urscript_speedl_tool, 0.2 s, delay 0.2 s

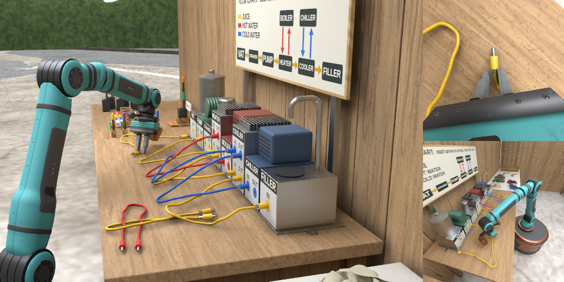R -299 522 1931, -15 93 -34, -92 0 39, 20. Base. Camera 536, 0 24 97, 100 1 0

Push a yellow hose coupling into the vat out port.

speedl(in_tool([-0.001, 0.000, 0.003, 0.00, 0.00, 0.00]), a=5)
rq_move(255)
set_base([0.000, 0.000, 0.00])
